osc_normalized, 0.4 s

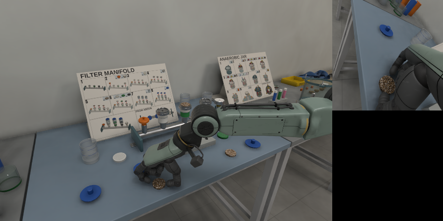R 573 282 2, 0 0 -100, 91 42 0, 30, tips 21 22 130, 22 91 131, 8 53 89, -13 48 79. Camera 293 628 473, 53 -73 -43, -81 -58 0

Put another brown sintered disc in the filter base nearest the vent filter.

[-0.002, 0.006, 0.003, 0.000, 0.000, 0.000, 0.59, 0.009, 0.028, -0.010, 0.006, -0.034, -0.002, 0.000, 0.000, 0.000, 0.000, 0.000, 0.000]
